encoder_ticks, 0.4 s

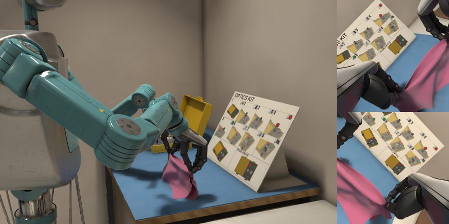R joints 55 29 -68 104 30 -79 55, 492 -87 95, -6 -2 -100, 98 19 -6, 0, tips 17 40 123, 22 52 125, 4 45 124. L joints 28 12 -37 111 3 -96 40, 463 99 97, -6 -1 -100, -100 -3 6, 0, tips 12 -38 122, 24 -44 123, 4 -52 124. Torso joints 380. Base. Camera 249 -1112 480, 16 97 -19, 98 -17 -3
2673,2375,1278,3227,2386,1151,2678,0,17,40,123,22,52,125,4,45,124,2363,2182,1631,3315,2078,950,2502,0,12,-38,122,24,-44,123,4,-52,124,380,0,0,2048

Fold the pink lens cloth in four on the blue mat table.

2719,2260,1275,2932,2499,1212,2542,0,17,53,117,21,42,120,5,40,121,2482,2183,1603,3064,2219,1021,2498,1,17,-50,117,20,-36,120,5,-49,122,381,0,0,2048
